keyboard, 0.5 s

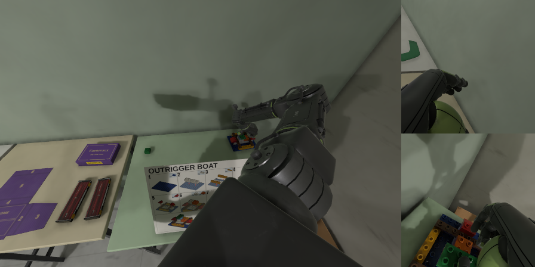R 278 624 596, -5 98 18, 98 1 20, 25, tips 17 19 106, 16 76 108, 6 43 74, -10 40 66, -21 39 60. L -528 134 151, 23 37 90, 97 -4 -23, 96, tips 15 12 123, 21 -106 124, 4 -106 125, -13 -107 122, -28 -104 102. Base. Head -50 46. Camera 690, 0 72 70, 100 0 0

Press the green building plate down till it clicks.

R> d1 r10 w1 L> w1
